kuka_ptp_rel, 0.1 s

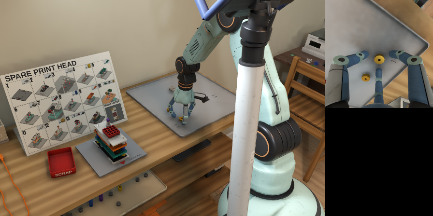R joints 8 22 116 2 33 -99, 408 -63 24, 0 0 -100, 1 100 0, 54, tips 0 -36 147, 31 17 147, -29 17 146. Torso joints 251. Base. Camera -354 725 826, 61 -54 -57, -63 -77 6

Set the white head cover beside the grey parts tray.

PTP_REL {A1 0.15, A2 -0.59, A3 -0.10, A4 0.01, A5 0.69, A6 -0.14}
GRIP(105.3)
